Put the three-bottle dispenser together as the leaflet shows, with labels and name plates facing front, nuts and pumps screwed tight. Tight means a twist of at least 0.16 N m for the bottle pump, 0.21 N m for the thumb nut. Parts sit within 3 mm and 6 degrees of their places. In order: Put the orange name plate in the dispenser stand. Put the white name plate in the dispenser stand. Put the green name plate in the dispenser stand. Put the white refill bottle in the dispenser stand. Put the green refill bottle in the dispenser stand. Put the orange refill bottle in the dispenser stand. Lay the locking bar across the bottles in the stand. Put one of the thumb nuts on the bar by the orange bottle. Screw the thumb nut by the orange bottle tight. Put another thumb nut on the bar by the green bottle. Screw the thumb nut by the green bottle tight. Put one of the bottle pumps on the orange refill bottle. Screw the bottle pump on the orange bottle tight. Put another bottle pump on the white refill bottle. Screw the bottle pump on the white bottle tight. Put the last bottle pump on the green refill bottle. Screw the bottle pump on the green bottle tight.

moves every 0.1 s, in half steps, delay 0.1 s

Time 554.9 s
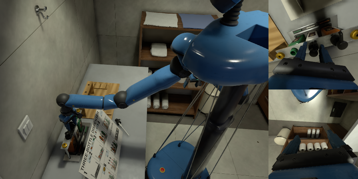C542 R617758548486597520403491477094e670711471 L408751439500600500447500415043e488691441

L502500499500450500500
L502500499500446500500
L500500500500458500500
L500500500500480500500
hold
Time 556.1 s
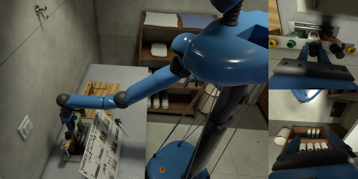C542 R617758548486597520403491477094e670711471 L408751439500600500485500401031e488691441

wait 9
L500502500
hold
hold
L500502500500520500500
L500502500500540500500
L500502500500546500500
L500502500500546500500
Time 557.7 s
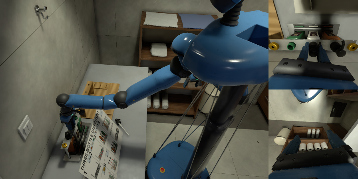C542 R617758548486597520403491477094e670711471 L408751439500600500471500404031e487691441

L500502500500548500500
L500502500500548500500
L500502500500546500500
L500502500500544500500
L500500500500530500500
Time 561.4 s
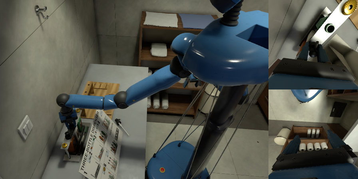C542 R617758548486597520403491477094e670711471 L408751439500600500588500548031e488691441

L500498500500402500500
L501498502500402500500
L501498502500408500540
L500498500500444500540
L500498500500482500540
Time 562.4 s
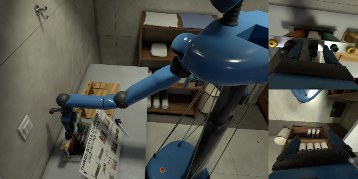C542 R617758548486597520403491477094e670711471 L408750439500600500516500599071e488691441

hold
hold
L500498500500508500500
L500490500500544500500
L502480499500582500500
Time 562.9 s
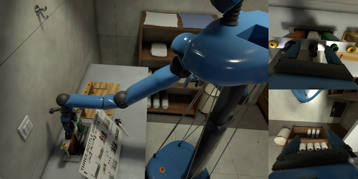C542 R617758548486597520403491477094e670711471 L408750439500600500523500597083e487691441

L502484499500598500500
L500496500502600499500
L500500500502600499500
L500500500500602500500
L500500500500602500500
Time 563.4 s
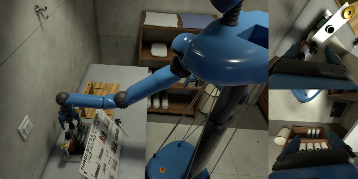C542 R617758548486597520403491477094e670711471 L408748439500600500588500548083e488691441

L500498500500602500500
L500498500500600500500
L500500500500602500500
L500500500500602500500
L500500500500602500500
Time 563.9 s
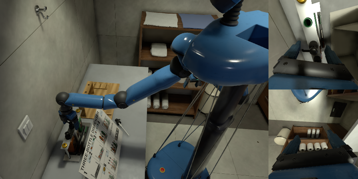C542 R617758548486597520403491477094e670711471 L408748439500600500584500445083e488691441

L502500499500600500500
L502500499500600500460
L500510500500602500500
L501518502500594500460
L501512502500558500500
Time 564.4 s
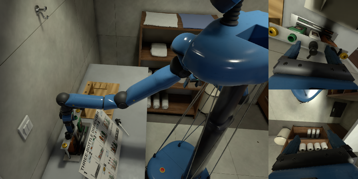C542 R617758548486597520403491477094e670711471 L408749439500600500503500400077e488692441

L500504500500520500460
L500500500500502500460
L500500500500500500460
hold
hold
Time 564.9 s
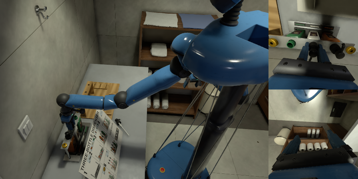C542 R617758548486597520403491477094e670711471 L408750439500600500485500401031e488692441

hold
L500498500500456500500
L500498500500412500500
L500498500500400500500
L502498499500400500500
L502498499500398500500
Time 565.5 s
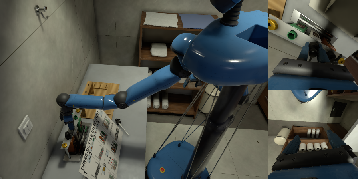C542 R617758548486597520403491477094e670711471 L408750439500600500537500407031e488692441

L500498500500398500500
L500500500500398500500
L500498500500398500500
L503498501502398499500
L501498502502400499500
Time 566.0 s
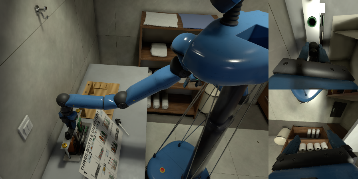C542 R617758548486597520403491477094e670711471 L408750439500600499598500479031e488691441

L500500500500400500500
L500498500500398500500
L501498502500398500500
L501500502500398500500
L500500500500398500500
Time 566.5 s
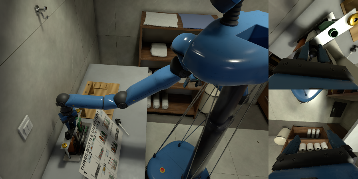C542 R617758548486597520403491477094e670711471 L408750439500600499573500569031e488691441

L500500500501406502540
L500500500501442502540
L500500500502480499540
L500500500502498499540
L500498500500500500540
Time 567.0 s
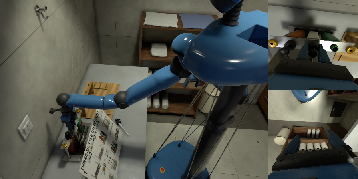C542 R617758548486597520403491477094e670711471 L408750439500600500516500599042e488691441

L500498500500500500527
hold
hold
L500498500500508500500
L500490500500544500500
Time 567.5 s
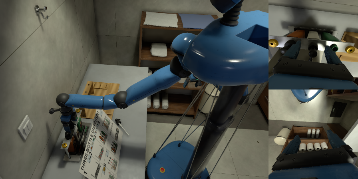C542 R617758548486597520403491477094e670711471 L408750439500600500516500599083e488691441

L500482500500582500500
L500486500500598500500
L503494501500602500500
L500498500500602500500
L500500500500602500500
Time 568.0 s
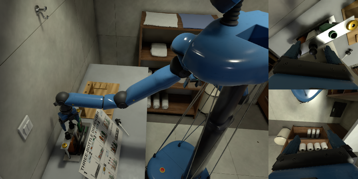C542 R617758548486597520403491477094e670711471 L408747439500600500577500563083e488691441

L500500500500602500500
L500500500500602500500
L500500500500602500500
L502498499500602500500
L502498499500602500500
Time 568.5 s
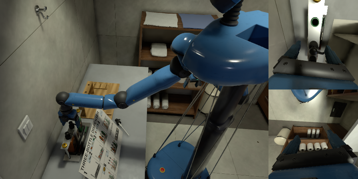C542 R617758548486597520403491477094e670711471 L408747439500600500596500471083e488691441

L500500500500600500500
L500500500499602498500
L500502500499602498460
L500510500500602500500
L500518500500594500460
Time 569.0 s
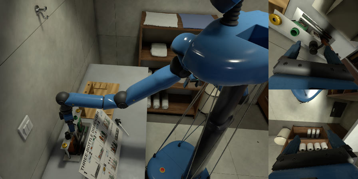C542 R617758548486597520403491477094e670711471 L408747439500600500529500404083e488691441

L502514499500558500460
L500502500500520500460
L500498500500502500460
L500500500500500500460
L500500500500500500469
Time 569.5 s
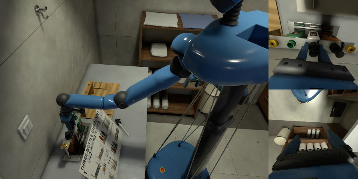C542 R617758548486597520403491477094e670711471 L408750439500600500483500401035e488691441

hold
hold
L500500500500456500500
L500500500500412500500
L500500500500398500500
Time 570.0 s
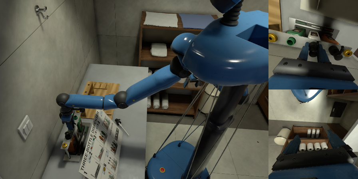C542 R617758548486597520403491477094e670711471 L408750439500600500507500400031e488691441

L500500500500398500500
L500500500500398500500
L501500502500398500500
L501500502500398500500
L500500500500398500500
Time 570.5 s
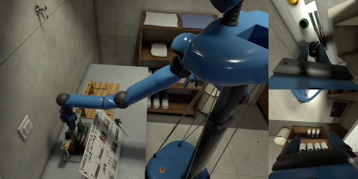C542 R617758548486597520403491477094e670711471 L408750439500600499587500450031e488691441

L500500500500398500500
L500500500500398500500
L500500500500398500500
L500500500501398502500
L500500500501398502500
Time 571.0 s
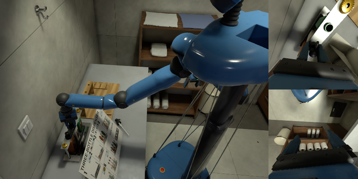C542 R617758548486597520403491477094e670711471 L408750439500600500590500544031e487691441

L500500500500398500500
L500500500500398500500
L500500500500404500540
L500500500500440500540
L500500500500480500540
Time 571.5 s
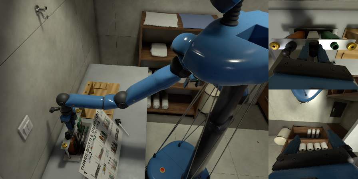C542 R617758548486597520403491477094e670711471 L408750439500600500520500598031e488691441

L500500500500498500540
L500500500500500500540
L500500500500500500528
hold
L500498500
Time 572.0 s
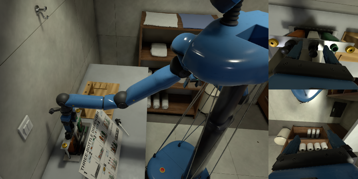C542 R617758548486597520403491477094e670711471 L408750439500600500516500599079e488691441

L500496500500508500500
L500488500500544500500
L500480500500582500500
L501486502500598500500
L501496502500602500500
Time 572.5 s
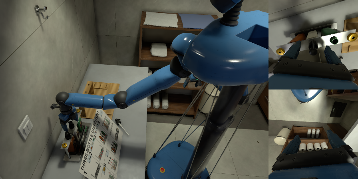C542 R617758548486597520403491477094e670711471 L408747439500600500547500588083e488691441

L500500500500602500500
L500500500500602500500
L500500500500602500500
L502500499500602500500
L502498499502602499500
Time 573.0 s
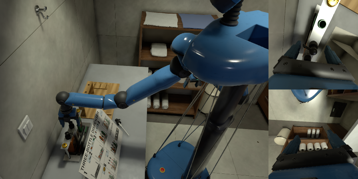C542 R617758548486597520403491477094e670711471 L408747439500600500600500500083e488692441

L500500500499602498500
L500500500500602500500
L500500500500602500500
L500498500500602500500
L500498500500602500500
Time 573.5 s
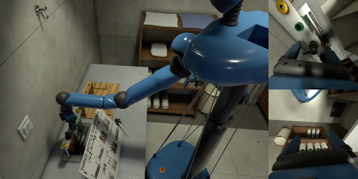C542 R617758548486597520403491477094e670711471 L408747439500600500564500423083e488692441

L500500500500602500500
L500500500500602500500
L500498500500602500500
L500498500500602500500
L500500500500602500500
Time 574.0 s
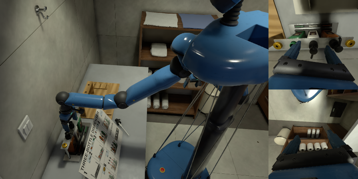C542 R617758548486597520403491477094e670711471 L408747439500600500471500404083e488691441

L500500500500602500500
L500500500500602500500
L502500499500600500500
L502498499500602500500
L500498500500602500500
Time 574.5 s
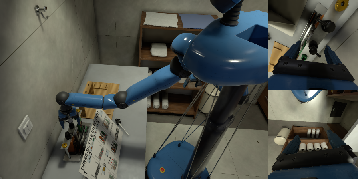C542 R617758548486597520403491477094e670711471 L408747439500600500402500480083e488691441

L500500500500602500500
L500500500500602500500
L500500500500602500500
L500500500501602502460
L500510500501602502500
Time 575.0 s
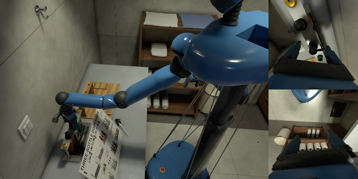C542 R617758548486597520403491477094e670711471 L408747439500600500429500571083e487691441

L500518500500594500460
L500512500500558500500
L500504500500520500460
L500500500500502500460
L500498500500500500460
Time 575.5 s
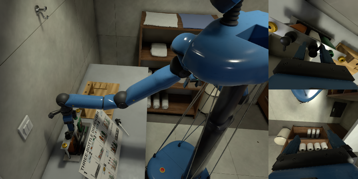C542 R617758548486597520403491477094e670711471 L408750439500600500477500597043e488691441

L500498500500500500460
L500500500500500500462
L500500500
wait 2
L500500500498456501500
L500500500498412501500
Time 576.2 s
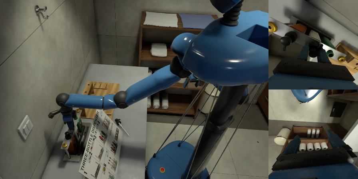C542 R617758548486597520403491477094e670711471 L408750439500600500478500597031e487691441

L500500500500398500500
L500500500500398500500
L500500500500398500500
L500500500500398500500
L502500499500398500500
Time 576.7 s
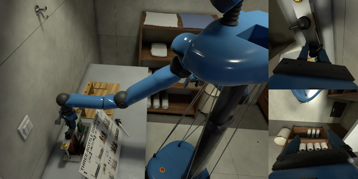C542 R617758548486597520403491477094e670711471 L408749439500600500409500541031e488691441

L500500500500398500500
L500500500500398500500
L500500500500398500500
L500500500500398500500
L500500500500398500500
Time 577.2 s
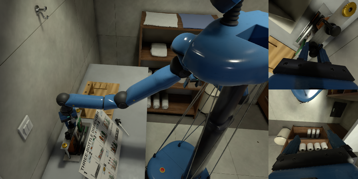C542 R617758548486597520403491477094e670711471 L408749439500600500415500447031e488692441

L501500502500398500500
L501500502502398499500
L500500500502398499500
L500500500502396499500
L501500502500398500500
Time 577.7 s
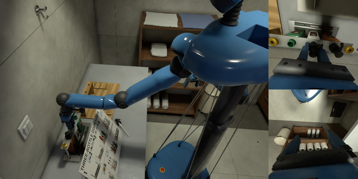C542 R617758548486597520403491477094e670711471 L408749438500600499497499400031e488691441

L501500502500398500500
L500500500503398501500
L500500500503398501500
L500498500500398500500
L498498501500398500500
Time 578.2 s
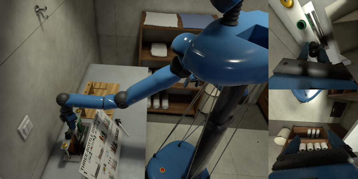C542 R617758548486597520403491477094e670711471 L408749438500600500581500442031e488691441

L500498500501398502500
L500498500501398502500
L500498500500396500500
L500498500500396500500
L500500500501398502500
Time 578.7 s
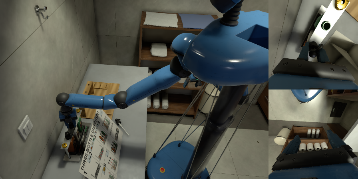C542 R617758548486597520403491477094e670711471 L408749439500600500594500535031e488691441

L500500500500398500500
L500498500500398500500
L500498500498406501540
L500500500500440500540
L500500500500480500540
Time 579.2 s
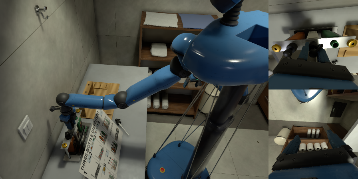C542 R617758548486597520403491477094e670711471 L408749439500600500525500597031e488691441

L500498500500498500540
L500498500500500500530
hold
hold
hold
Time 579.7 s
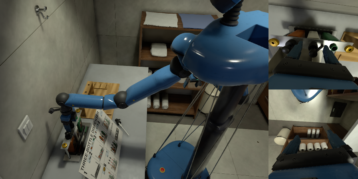C542 R617758548486597520403491477094e670711471 L408749439500600500516500599071e488691441

L501498502500508500500
L501490502500544500500
L500482500500580500500
L500484500500596500500
L500494500500600500500
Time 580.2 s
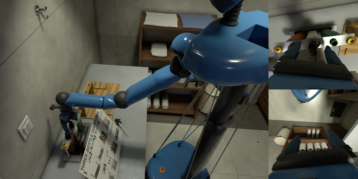C542 R617758548486597520403491477094e670711471 L408747439500600500546500589084e488691441

L502500499500600500500
L502500499500600500500
L500500500500600500500
L500500500500598500500
L500498500500598500500
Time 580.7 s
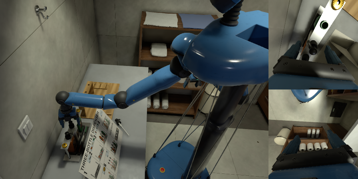C542 R617758548486597520403491477094e670711471 L408746439500600500599500513084e488691441

L500498500500600500500
L500500500500600500500
L500500500500600500500
L502500499500600500500
L500500500500600500500
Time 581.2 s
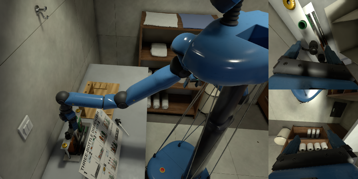C542 R617758548486597520403491477094e670711471 L408746439500600500567500426084e488691441

L500500500499600498500
L500498500499598498500
L500498500500600500500
L500500500500600500500
L502500499500600500500
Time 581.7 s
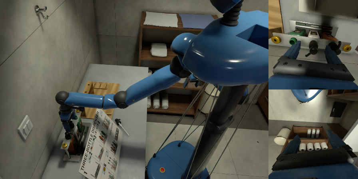C542 R617758548486597520403491477094e670711471 L408746439500600500478500402084e488691441

L500500500500600500460
L500510500500600500500
L500518500500592500460
L500514500500556500500
L500504500500518500460
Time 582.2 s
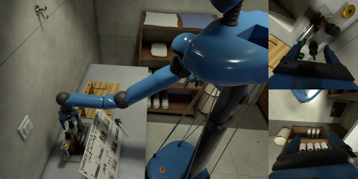C542 R617758548486597520403491477094e670711471 L408748439500600500408500460070e488691441

L500498500500502500460
L500498500500500500460
L500498500500500500460
L502500499500500500460
hold
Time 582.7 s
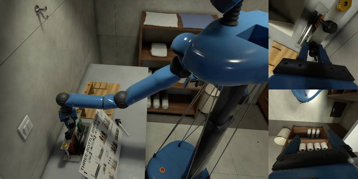C542 R617758548486597520403491477094e670711471 L408749439500600500405500468033e487691441

hold
L500500500
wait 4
L500500500500452500500
L500500500500406500500
L500500500500392500500
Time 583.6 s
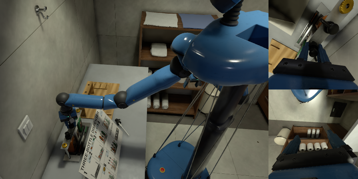C542 R617758548486597520403491477094e670711471 L408749439500600500411500454031e488691441

L500500500500392500500
L500500500500390500500
L500500500500390500500
L500500500500390500500
L500500500500390500500
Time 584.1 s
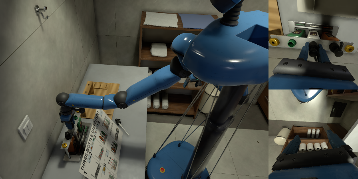C542 R617758548486597520403491477094e670711471 L408749439500600500495500400031e488691441

L503500501500390500500
L503500501500392500500
L500500500500392500500
L500500500500390500500
L500500500500390500500
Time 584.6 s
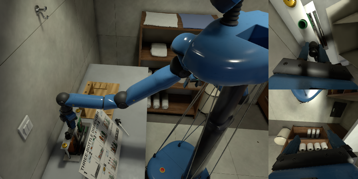C542 R617758548486597520403491477094e670711471 L408749439500600500584500446031e488691441

L500500500500390500500
L500500500500390500500
L501502502500392500500
L501502502500390500500
L500502500500390500500
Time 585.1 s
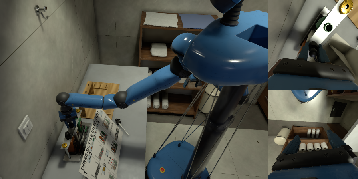C542 R617758548486597520403491477094e670711471 L408748439500600499589500546031e488691441

L500502500501392502500
L500500500501398502500
L500500500500436500500
hold
L498500501500496500500
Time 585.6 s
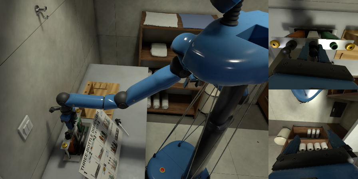C542 R617758548486597520403491477094e670711471 L408748439500600500519500598031e488692441

hold
hold
L500502500500544500500
L500502500500588500500
L500502500500602500500
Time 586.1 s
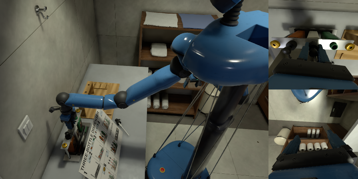C542 R617758548486597520403491477094e670711471 L408748439500600500531500595031e488691441

L500502500500602500500
L500502500500602500500
L500502500502602499500
L500502500502602499500
L500502500500602500500
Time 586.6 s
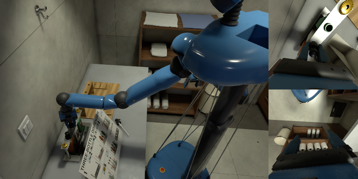C542 R617758548486597520403491477094e670711471 L408749439500600500596500528031e488691441

L501502502500602500500
L501502502500602500500
L500502500500602500500
L500502500499602498500
L500502500499602498500
